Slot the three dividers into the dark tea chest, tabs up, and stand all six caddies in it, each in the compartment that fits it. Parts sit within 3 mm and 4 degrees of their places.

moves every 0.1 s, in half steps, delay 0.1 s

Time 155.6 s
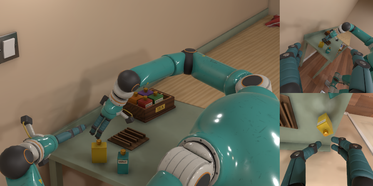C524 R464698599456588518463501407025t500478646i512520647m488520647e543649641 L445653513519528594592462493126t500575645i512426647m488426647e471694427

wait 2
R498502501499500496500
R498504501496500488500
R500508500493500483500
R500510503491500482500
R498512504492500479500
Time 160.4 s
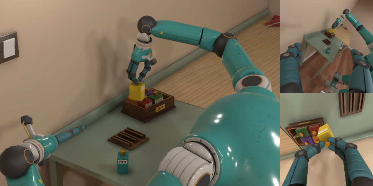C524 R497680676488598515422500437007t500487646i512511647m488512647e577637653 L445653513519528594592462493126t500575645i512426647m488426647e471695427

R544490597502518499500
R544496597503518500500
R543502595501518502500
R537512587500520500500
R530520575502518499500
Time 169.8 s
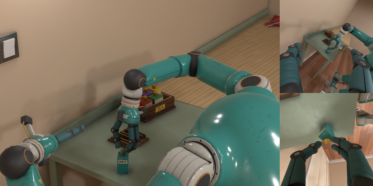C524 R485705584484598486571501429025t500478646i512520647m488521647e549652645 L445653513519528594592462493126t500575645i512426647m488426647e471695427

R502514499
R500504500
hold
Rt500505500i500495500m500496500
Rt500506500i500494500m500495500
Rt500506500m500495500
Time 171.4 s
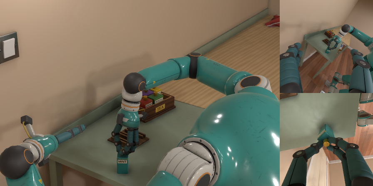C524 R485707584484598485571501429010t500484646i512513646m488508647e548654645 L445653513519528594592462493126t500575645i512426647m488426647e471695427

Ri500496499m500497498
R500500500i500495499m500496498
hold
Ri500495498
R500498500502502499500
R501488504502508499500i500494498
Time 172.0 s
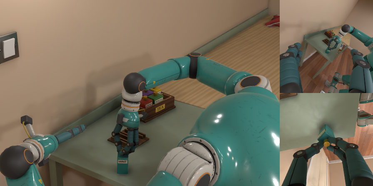C524 R485707584484598485571501429008t500485645i512513647m488508646e548654645 L445653513519528594592462493126t500575645i512426647m488426647e471695427

R504476512500516500500m500496498
R515468537500532500500t500507498
R523464565499548498500
R529464583499554498500t500508497i500493497m500495498
R533466592500554500500
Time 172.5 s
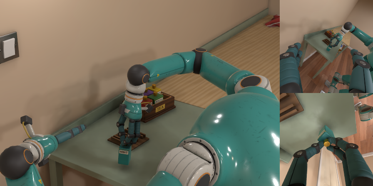C524 R487701592482598490552501414007t500486645i512513647m488507646e555650648 L445653513519528594592462493126t500575645i512426647m488426647e471695427

R534466597500552500500i500492497e581464522
R534468599499548498500
R534470599500546500500
R535474598500546500500
R534472599500546500500
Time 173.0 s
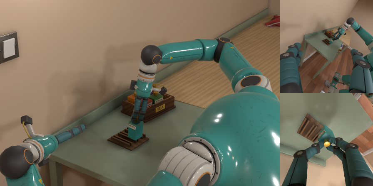C524 R497692619479598499505500400007t500486645i512513646m488507646e576642653 L445653513519528594592462493126t500575645i512426647m488426647e471695427

R534474599500546497500
R532474601500546497500
R532476601500544500500
R535478601500544500500
R535480601500546500500
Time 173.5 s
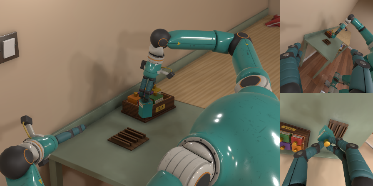C524 R506685648481598507462500407007t500486645i512513646m488507646e591637653 L445653513519528594592462493126t500575645i512426647m488426647e471695427

R533480602500548500500
R533482602502548499500
R533486602502548499500e508492497
R533490602501548502500e497492500
R533492602501552502500
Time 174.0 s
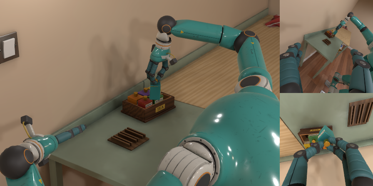C524 R515680676487598514425500434007t500486645i512513646m488507646e596635652 L445653513519528594592462493126t500575645i512426647m488426647e471695427

R535498601500554500500
R531512592500554500500
R524522577502550499500
R514526549502540499500i500491497m500496499
R507526522502526499500
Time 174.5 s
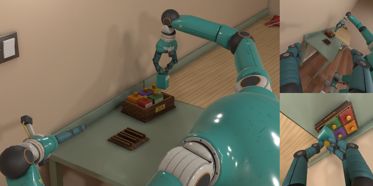C524 R524681702495598518403499478007t500486645i512513646m488507646e590637653 L445653513519528594592462493126t500575645i512426647m488426647e471695427

R502516506502512499500
hold
R497500500501500502500
hold
hold
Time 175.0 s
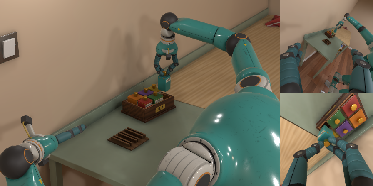C524 R525685705498598520400500490007t500486645i512513647m488507646e589638654 L445653513519528594592462493126t500575645i512426647m488426647e471695427

R500498500
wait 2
R502512503497510502500
R502524506492516503500
R501522504494512502500
R500514500498504501500
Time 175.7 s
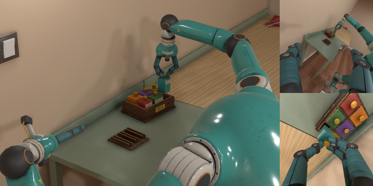C524 R525688706497599517400498497007t500486645i512513647m488507646e588639654 L445653513519528594592462493126t500575645i512426647m488426647e471695427

R502514499
R502516499
R500516500
R500514500
R499516498
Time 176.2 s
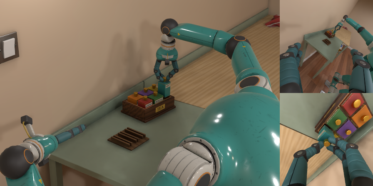C524 R525693706497599517400497498007t500486645i512513647m488507646e589641654 L445653513519528594592462493126t500575645i512426647m488426647e471695427

R499516498
R500510500
hold
hold
hold
R500512500
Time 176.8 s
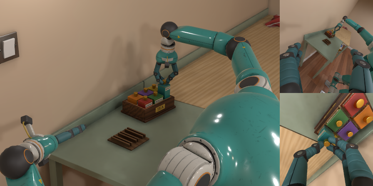C524 R525695706497599517400497498007t500486645i512513647m488507646e589642654 L445653513519528594592462493126t500575645i512426647m488426647e471695427

R500526500i500490496m500497499
R500534500
R500532500
R500524500
R500516500
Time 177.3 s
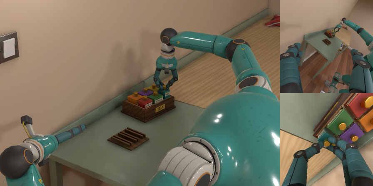C524 R525702706497599517400497498007t500486645i512513647m488507646e589644654 L445653513519528594592462493126t500575645i512426647m488426647e471695427

R500510500
R500506500
hold
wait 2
Rt500504499i500495498m500498499
Rt500501500i500499500m500499500
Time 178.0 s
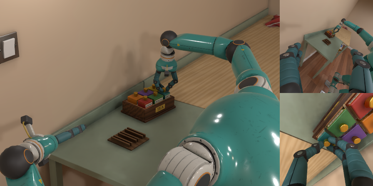C524 R525705706497599517400497498007t500486645i512513647m488507646e589645654 L445653513519528594592462493126t500575645i512426647m488426647e471695427

Rt500498500i500502500m500502500
Rt500497500i500503500m500503500
Rt500496500i500504500m500505500
hold
Rt500499500i500502500
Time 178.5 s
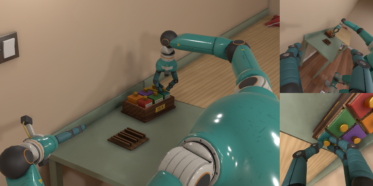C524 R525704706497599517400497498013t500483646i512516647m488510646e589645654 L445653513519528594592462493126t500575645i512426647m488426647e471695427

hold
hold
hold
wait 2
R500482497501500502500t500494500i500507500m500511500
R498460491505500504500t500485500i500515500m500520500
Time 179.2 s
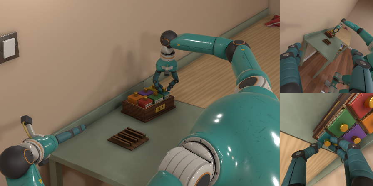C524 R525704706497599517400497498017t500482646i512517647m488513647e589645654 L445653513519528594592462493126t500575645i512426647m488426647e471695427

R492438476514498509500t500483500i500517500m500521500
R486426458525498514500m500515500
R485426449529498516500
R485436449526496515500t500497500
R489458466520496513500
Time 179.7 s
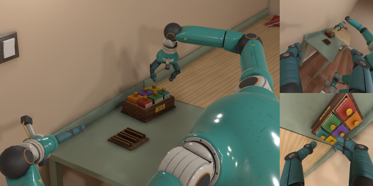C524 R522688698487593533401488495053t500465646i512534647m488534647e600637652 L445653513519528594592462493126t500575645i512426647m488426647e471695427

R494478482512498509500
R497492492
R499498498
R500500500500500500500
hold
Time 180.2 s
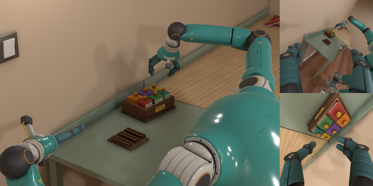C524 R520681693480588542402482492055t500463646i512535647m488535647e605634651 L445653513519528594592462493126t500575645i512426647m488426647e471695427

R500500500
hold
hold
hold
hold
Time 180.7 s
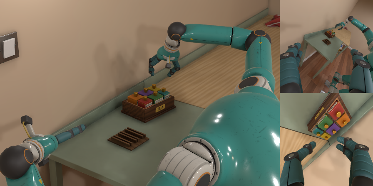C524 R520681693480588542402482492055t500463646i512535647m488535647e605634651 L445653513519528594592462493126t500575645i512426647m488426647e471695427

hold
hold
hold
hold
hold
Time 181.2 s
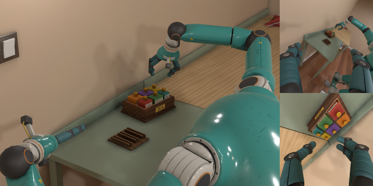C524 R520681693480588542402482492055t500463646i512535647m488535647e605634651 L445653513519528594592462493126t500575645i512426647m488426647e471695427

done
